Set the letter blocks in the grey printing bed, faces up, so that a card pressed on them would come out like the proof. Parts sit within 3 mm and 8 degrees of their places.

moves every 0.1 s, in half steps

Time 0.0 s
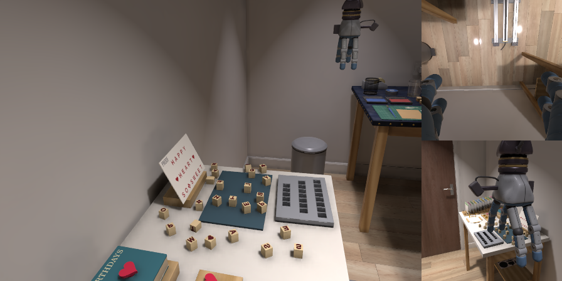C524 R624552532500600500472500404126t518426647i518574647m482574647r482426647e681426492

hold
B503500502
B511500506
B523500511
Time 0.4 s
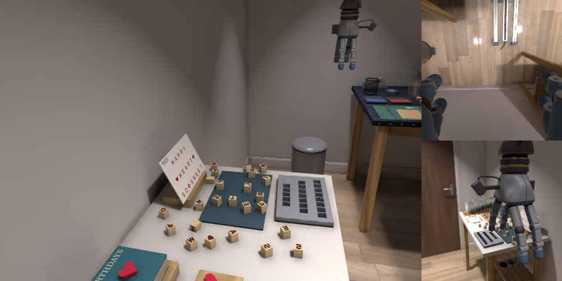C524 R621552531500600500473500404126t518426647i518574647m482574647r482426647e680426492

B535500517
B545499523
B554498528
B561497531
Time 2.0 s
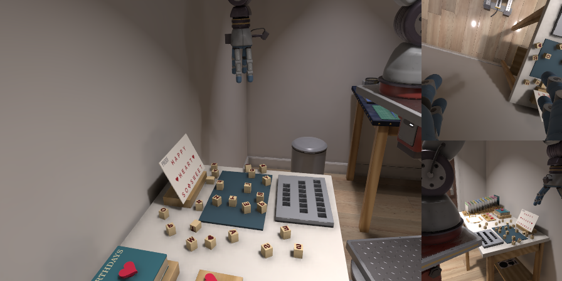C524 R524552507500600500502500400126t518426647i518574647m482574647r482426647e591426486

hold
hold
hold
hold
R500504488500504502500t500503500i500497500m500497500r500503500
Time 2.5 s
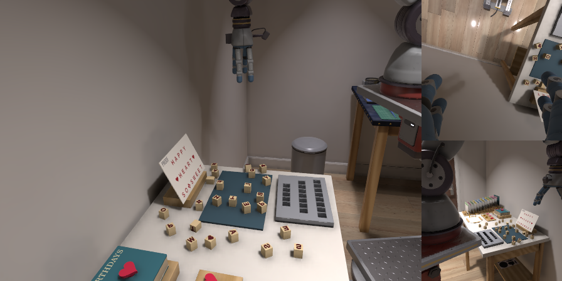C524 R525552507500600500501500400126t518426647i518574647m482574647r482426647e592426486

R499508474500506502500t500507500i500493500m500493500r500507500
R498514452500512506500t500510500i500491500m500491500r500509500
R498520436500516508500t500510500i500490500m500490500r500510500
R499524422500520508500t500509500i500490500m500490500r500510500
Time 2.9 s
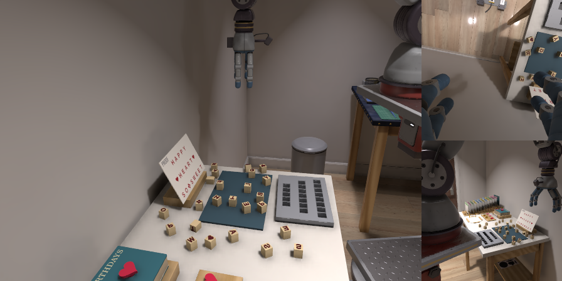C524 R524556496496600500492500400108t518438647i518562647m482562647r482438647e591426482

R499526418500522508500t500507500i500489500m500489500r500511500
R499528414500522510500t500505500i500489500m500489500r500511500
R499528414500522510500t500505500i500489500m500489500r500511500
R499530414502522510500t500506500i500489500m500489500r500511500
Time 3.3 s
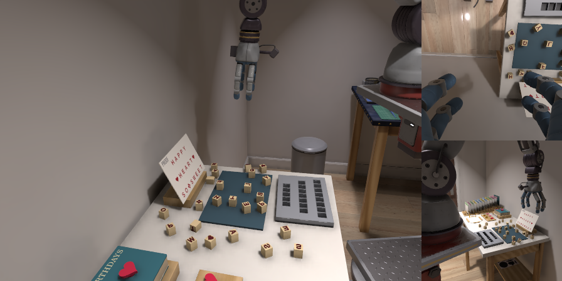C524 R524561479490599502476500403087t518446647i518549647m482549647r482451647e590426474

R499530414502522510500t500507500i500489500m500489500r500511500
R499530414502522510500t500508500i500489500m500489500r500511500
R499532416502522510500t500509500i500489500m500489500r500511500
R499534416502522510500t500509500i500489500m500489500r500511500
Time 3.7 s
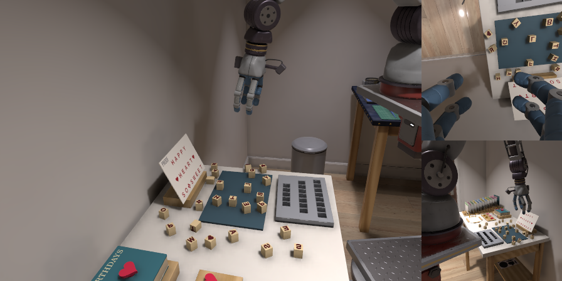C524 R523568462484598507462500408063t518456647i518535647m482535647r482465647e587428464

R499534414502522510500t500508500i500488500m500488500r500512500
R499534414502522508500t500509500i500488500m500488500r500512500
R499534414502522508500t500510500i500494500m500494500r500506500
R499534416504522508500t500511500i500494500m500494500r500506500
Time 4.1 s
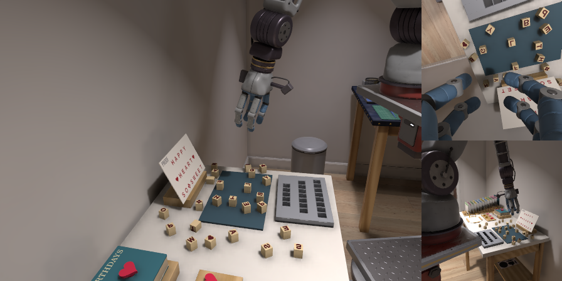C524 R523575445480597512448500414040t518468647i518524647m482524647r482476647e583432452

R499534416504524510500t500511500
R499536416504524508500t500506500
R499536416504524508500t500505500
R499538414506522508500
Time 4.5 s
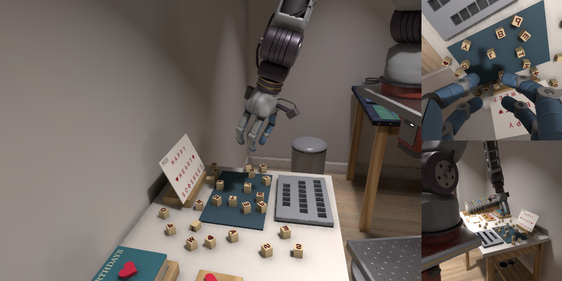C524 R522582428477595520435500424027t518477647i518521647m482521647r482479647e580439437

R499538414506522508500
R499538416506522508500
R499538416506522508500
R499540416506522506500
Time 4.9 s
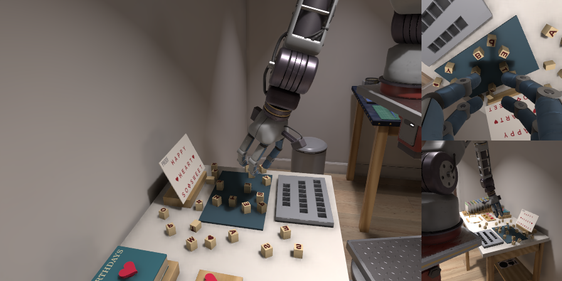C524 R522590411476593529424500435026t518479647i518521647m482521647r482479647e578449422

R499540416506522506500
R499540416506522506500
R499540416508522506500
R499542416508522506500
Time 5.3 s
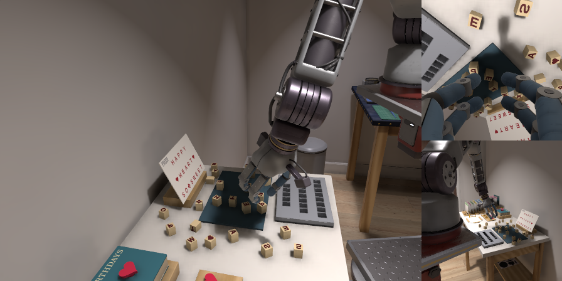C524 R522598394478590537415501448026t518479647i518521647m482521647r482479647e577462408

R499542418508522506500
R499540424506520506500
R498536432506518504500
R498526448504512502500
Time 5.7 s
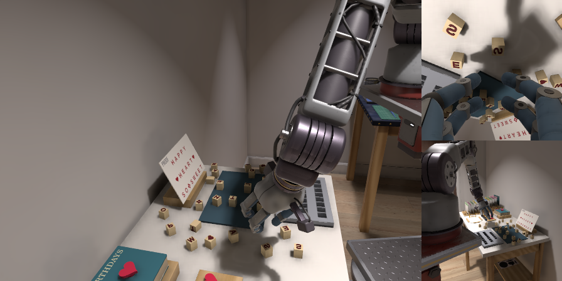C524 R522606379481587545408500460026t518479647i518521647m482521647r482479647e578478397

R499518464502508502500
R499508484
hold
R500500500500500500500
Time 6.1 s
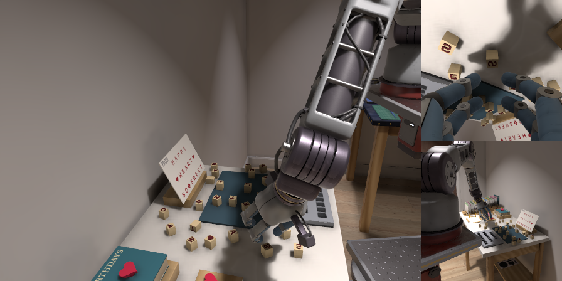C524 R522607376481587546407500462026t518479647i518521647m482521647r482479647e578484394

hold
hold
R498512500
R496526500
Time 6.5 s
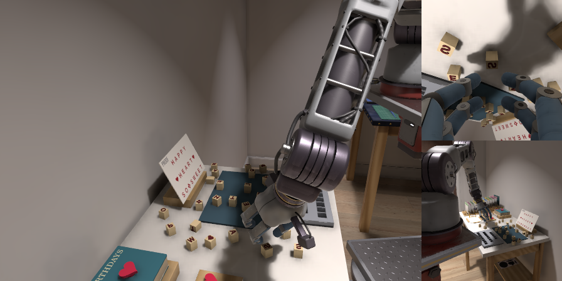C524 R522609376481587546407500463026t518479647i518521647m482521647r482479647e578484394

R496538500502502500500
R498538500
R500530500500500500500
R500518500
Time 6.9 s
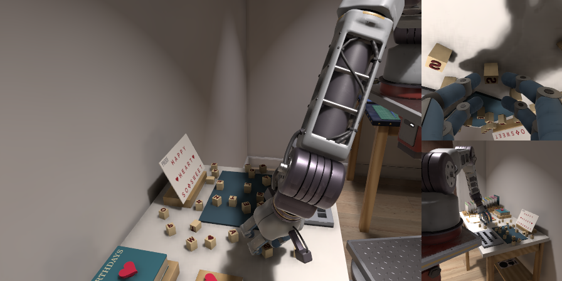C524 R521615376482586547407500463026t518479647i518521647m482521647r482479647e576491393

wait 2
R500500500
hold
Rt500503500i500497500m500497500r500503500
R500502498t500506500i500494500m500494500r500506500
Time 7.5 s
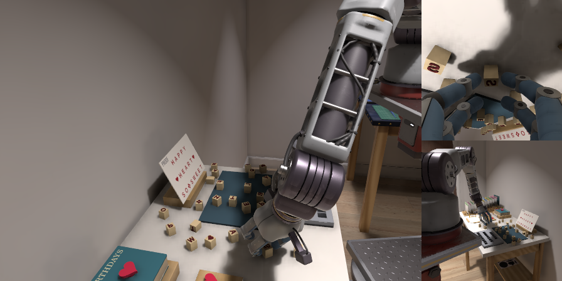C524 R521616376482587547407500463023t518480647i518519647m482519647r482481647e576491393

Rt500506500i500494500m500494500r500506500
Rt500506499i500494499m500494499r500506499
Ri500494498m500494498r500506498
R500498500t500507497i500489496m500490496r500510496
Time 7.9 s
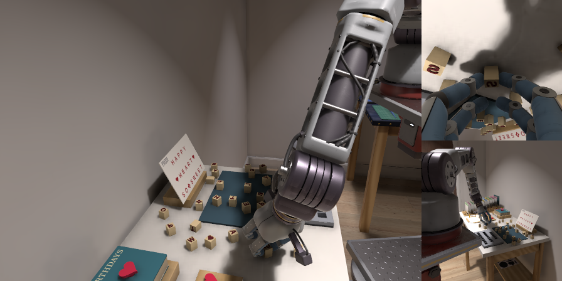C524 R521616376482587547407500463015t518485647i518515647m482512646r482488646e576492392

R500494500t500510496i500485494m500488495r500512495
R500482500m500491496r500509496
R500470500t500510496i500485494m500494497r500506497
R500456500r500506498
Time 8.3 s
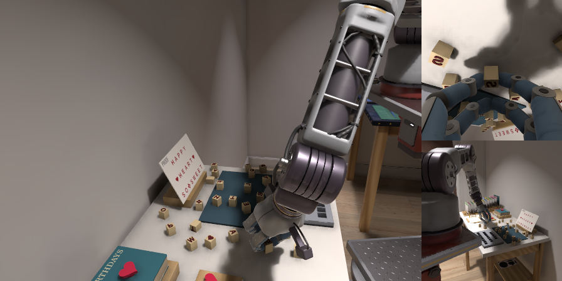C524 R521612376481587546407500463013t518485647i518514647m482506643r482494643e577489393

R500450502m500494498
R510462514500504500500
R521480529500508500500
R540490555500516500500
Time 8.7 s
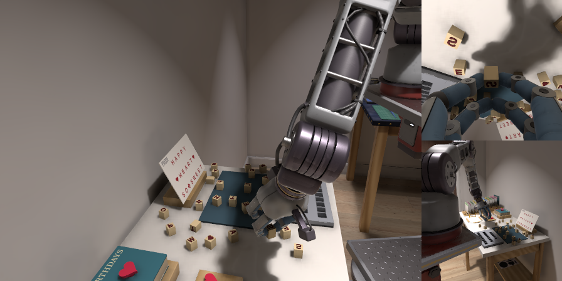C524 R524605380483587547406500466013t518485647i518514647m482506644r482494644e578481395

R557488574500522500500
R569486590500526500500t500509497i500487495m500495498r500505498
R573488598500526498500m500496498r500504498
R575492599500528498500
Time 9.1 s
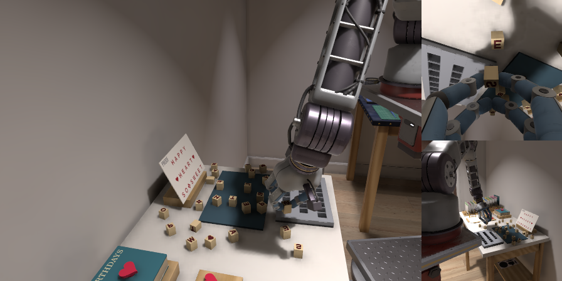C524 R538603398492587549401500483013t518485647i518514647m482506644r482494644e579469401

R575494599502528500500i500488495
R575498599502528500500t500508497i500488496m500497499r500503499
R578504601500528498500i500489496
R578508601500530498500m500498499r500502499
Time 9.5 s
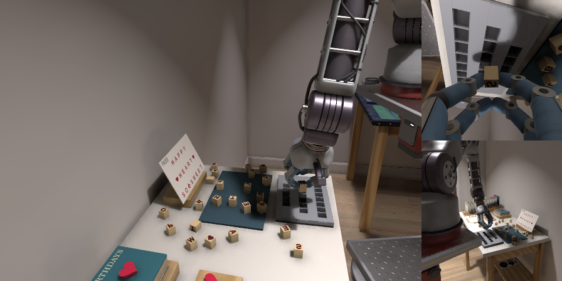C524 R554603419501587550400500503013t518485647i518515647m482507644r482493644e579461408

R575510597500528500500t500507497
R569514590500526500500i500490496
R561514580500522498500r500502499
R546512562502518498500t500508497i500489496m500497499r500503499
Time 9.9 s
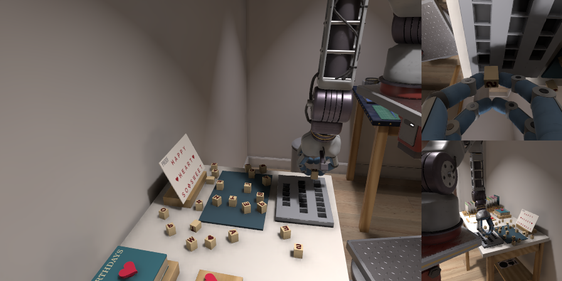C524 R568606436510587549402500520013t518485647i518515647m482507644r482493644e576458414

R531508543502512500500i500488495m500496498r500504498
R517506521500506500500t500509497i500487495
hold
hold
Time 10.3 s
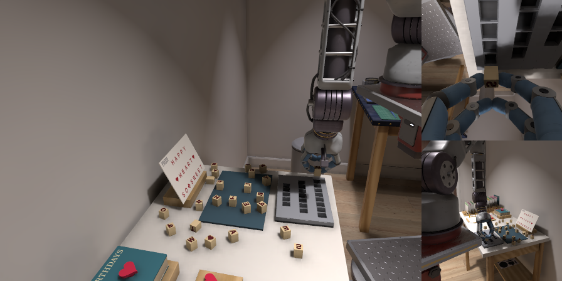C524 R571607440512587548403500524013t518485647i518515647m482506644r482494644e574458416

hold
R500506500t500508497i500488496m500497499r500503499
R502514500502500498500
R502522500i500489496r500502499
R502524500t500507497m500498499
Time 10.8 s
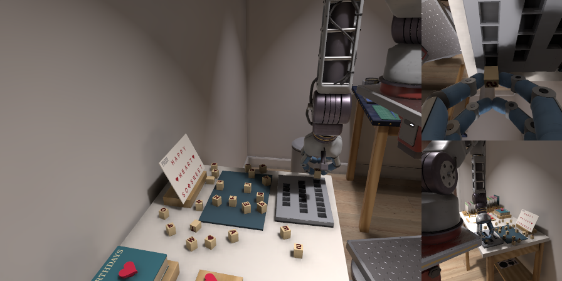C524 R572609440513586549403501524013t518485647i518515647m482507644r482493644e573461415

R500522500i500490496
R500520500
R500516500i500489496
R500514500t500508497i500488496m500496499r500504499
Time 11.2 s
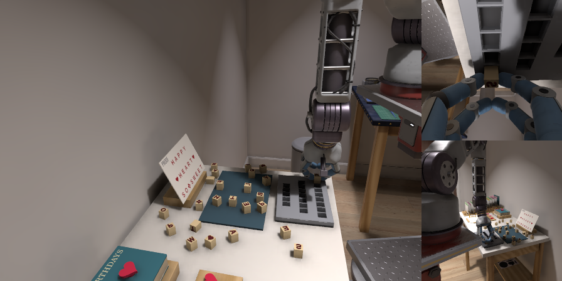C524 R572613440513586549403501524013t518485647i518515647m482507644r482493644e571465414

Ri500487495m500496498r500504498
Rt500509497m500495498
Ri500488496m500496499
hold
Rt500506498i500491497m500497499r500503499
Rt500502499i500497499m500499499r500501500
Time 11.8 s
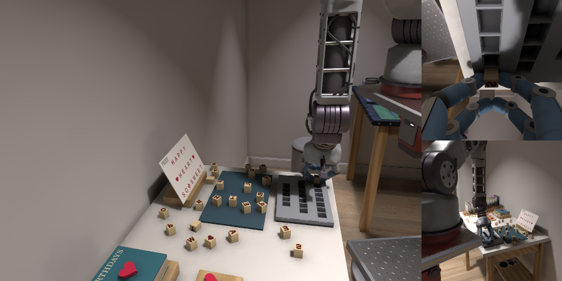C524 R572614440513586549403501524013t518485647i518515647m482506644r482493644e571466414

R500504500t500499500i500501500m500500499r500499500
R500502500m500501500
Rt500499500i500501500m500501500r500499500
R500500502t500499500i500501500m500502500r500499500
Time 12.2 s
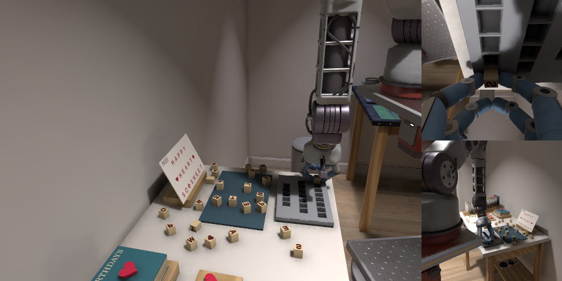C524 R572614440513586549403501524016t518484647i518516647m482507644r482492644e571466414

R500498502t500497500i500504500m500503500r500497500
R500490500t500493500i500507500m500509501r500491501
R502482500t500495500i500505500m500510502r500490502
R500472500t500498500i500502500m500509502r500491502
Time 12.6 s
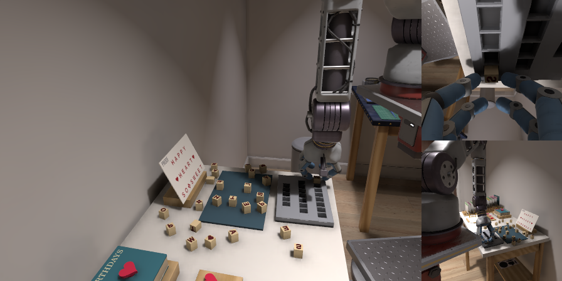C524 R572612440513586549403501524027t518478647i518521647m482515645r482485645e571464414

R498468498
R491474482500490500500t500501500m500503501r500497501
R483484463500476500500
R466488435500456500500
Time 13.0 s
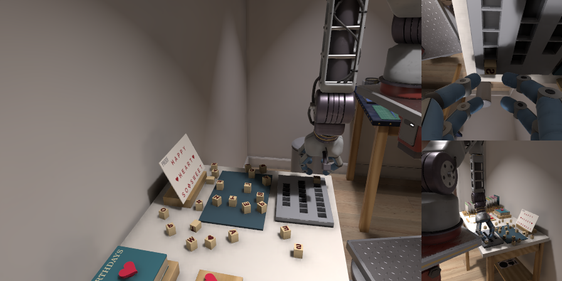C524 R570607437509586550401501517027t518479647i518521647m482520647r482480647e575459413

R453486412500440502500m500501500r500499500
R444486390500426502500
R440488380500420500500
R436494376500418500500
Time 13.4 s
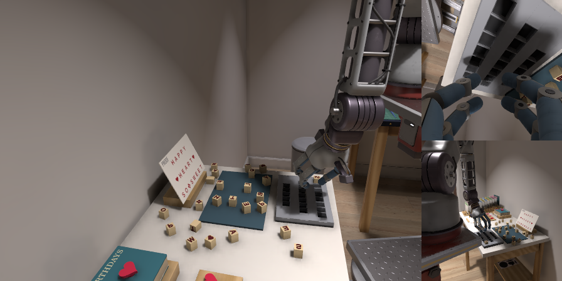C524 R558605416485586548405501469027t518479647i518521647m482521647r482479647e585459403

R436498376500418500500
R438506376498418500500
R440510376498418500500
R444514384498424500500
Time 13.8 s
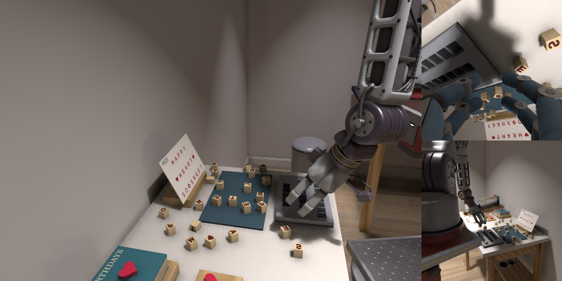C524 R545605391462587532437501422027t518479647i518521647m482521647r482479647e590462396

R450516398498432502500
R461516423498448500500
R474512449498464500500
R487506474498482500500
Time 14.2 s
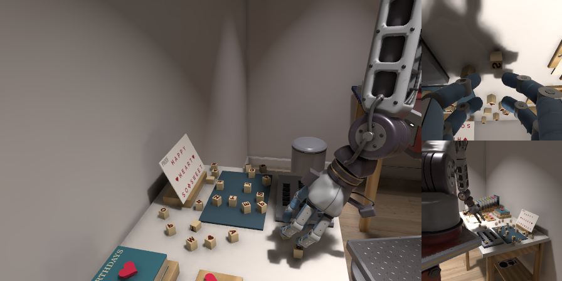C524 R536608373453587515470500404027t518479647i518521647m482521647r482479647e590467393

hold
hold
R500500500500500500500
hold
hold
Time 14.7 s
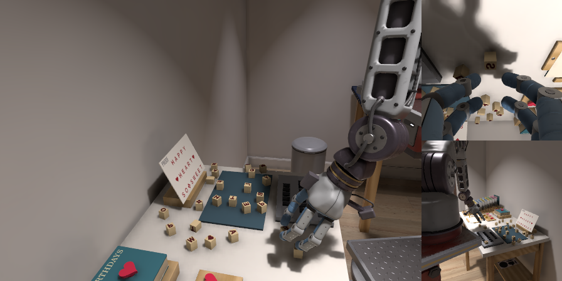C524 R536608372452587513473500404027t518479647i518521647m482521647r482479647e589467393

R498514502500502500500
R498526502
R498532502
R500530502
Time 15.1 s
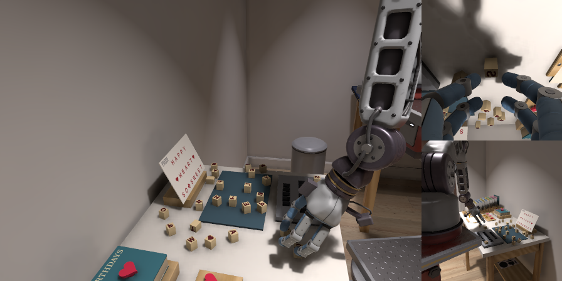C524 R535613373452587514472500404027t518479647i518521647m482521647r482479647e588471392

R500524500
R500518500
hold
hold
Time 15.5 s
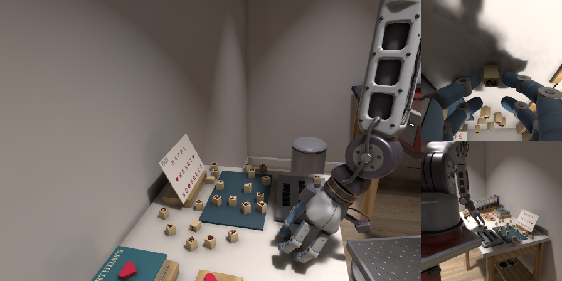C524 R535616373452587514472500404027t518479647i518521647m482521647r482479647e587474391

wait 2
R500502500t500503500i500498500m500498500r500502500
R502502498t500506500i500495500m500495500r500505500
Rt500506500
R500498500t500506500i500495500m500495500r500505500
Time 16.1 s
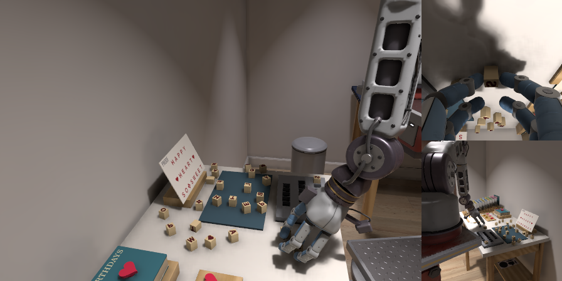C524 R536616372452587514472500404018t518484647i518518647m482517647r482483647e587474391

R500498500i500495500m500495500r500505500
R500494500t500503498i500495498m500496498r500504498
R500484500t500506497i500490496m500492497r500508497
R500468500t500509496i500488495m500491496r500509496
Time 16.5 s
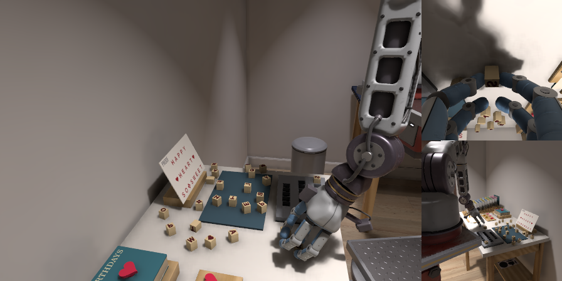C524 R536615372452587514473500404014t518485647i518516646m482511645r482489645e588473391

R500456500i500488495m500492496r500508496
R502452502500504500500t500510496i500487495m500494497r500506497
R509464516500516500500t500510496
R519478535500530500500m500496499r500504499
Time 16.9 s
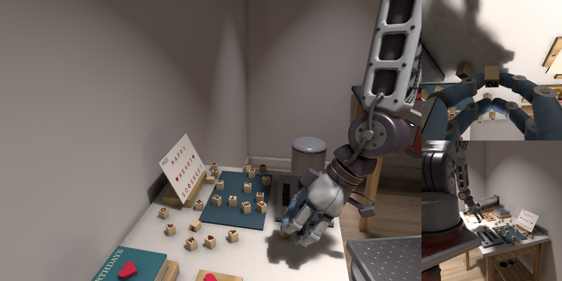C524 R536606373453587516469500405013t518486646i518515646m482506643r482494643e590466394

R534484563500552500500
R547482586500574500500
R560486604500590500500
R566492614502598498500
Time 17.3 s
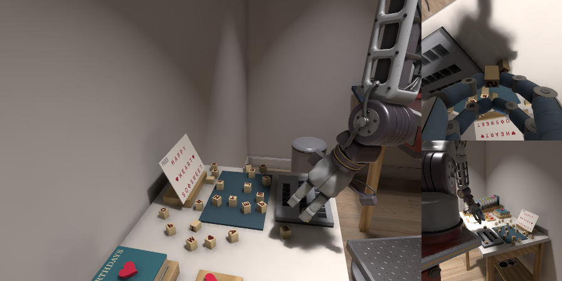C524 R546603390464587535429499429013t518486646i518515646m482506643r482493643e591461396

R568498618502600498500
R568506616500600500500
R564514608500594500500
R557518592500584498500
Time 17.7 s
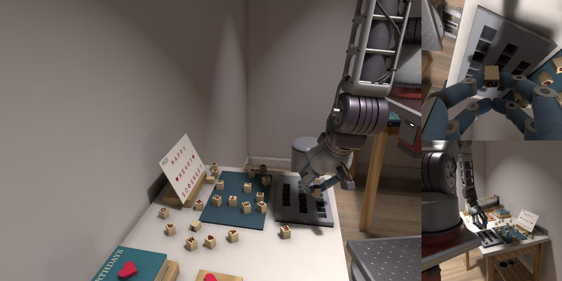C524 R560604413494587549401499490013t518486646i518515646m482506643r482493643e585459403

R542516571502564498500
R530512547502544500500
R515508524500524500500
hold
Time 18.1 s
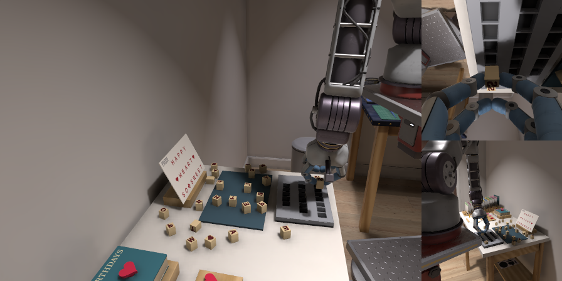C524 R567606424512587549403500524013t518486646i518515646m482506643r482493643e579460408

R500500502
hold
R500502500
R500508500502500500500
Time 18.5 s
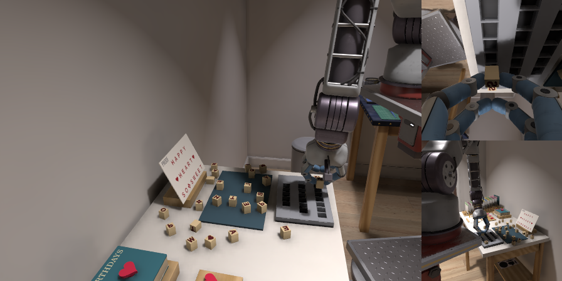C524 R568606424512587548403500525013t518486646i518515646m482506643r482493643e578460409

R502516502
R502522502502498500500
R502524500
R500524500
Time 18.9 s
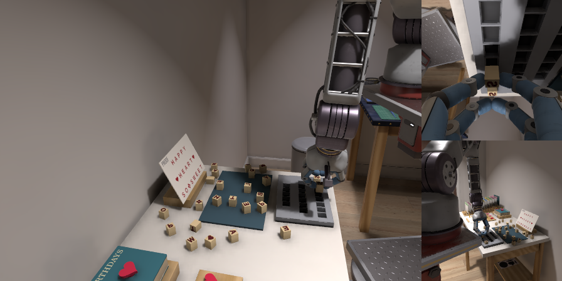C524 R568610424512586550403500524013t518486646i518515646m482506643r482493643e577464407

R500520500
R500516500
R500512500
R500508500
